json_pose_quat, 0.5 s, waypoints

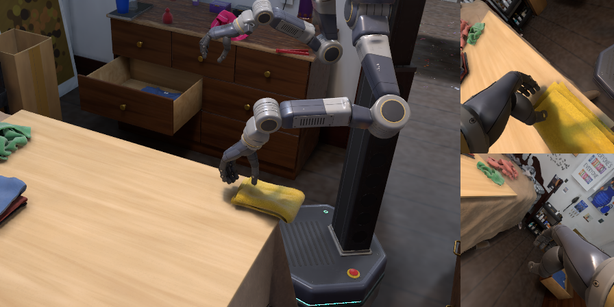R 434 -224 187, 24 -7 -97, 93 -26 25, 39, tips 15 20 124, 22 74 126, 4 74 125, -13 75 122, -28 77 109. L 405 347 67, -17 16 -97, -70 67 24, 49, tips 15 -15 124, 21 -79 125, 4 -78 125, -13 -79 122, -28 -82 110. Base. Camera 661 1556 943, -15 -83 -54, -99 14 5
{"right": {"position": [0.434, -0.224, 0.187], "rotation": [0.102, 0.788, 0.602, 0.077], "gripper": 0.039, "thumb": [0.015, 0.020, 0.124], "index": [0.022, 0.074, 0.126], "middle": [0.004, 0.074, 0.125], "ring": [-0.013, 0.075, 0.122], "little": [-0.028, 0.077, 0.109]}, "left": {"position": [0.405, 0.347, 0.067], "rotation": [0.047, 0.390, -0.913, -0.109], "gripper": 0.049, "thumb": [0.015, -0.015, 0.124], "index": [0.021, -0.079, 0.125], "middle": [0.004, -0.078, 0.125], "ring": [-0.013, -0.079, 0.122], "little": [-0.028, -0.082, 0.110]}, "base": [0.000, 0.000, 0.000]}

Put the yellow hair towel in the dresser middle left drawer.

{"right": {"index": [0.021, 0.074, 0.126], "middle": [0.004, 0.075, 0.125], "ring": [-0.013, 0.074, 0.122], "little": [-0.027, 0.077, 0.109]}, "left": {"position": [0.387, 0.356, 0.111], "rotation": [-0.002, 0.442, -0.897, 0.003], "gripper": 0.063, "thumb": [0.015, -0.008, 0.124], "index": [0.021, -0.086, 0.125], "middle": [0.004, -0.086, 0.125], "ring": [-0.013, -0.087, 0.122], "little": [-0.028, -0.089, 0.109]}, "base": [0.000, 0.000, -0.001]}
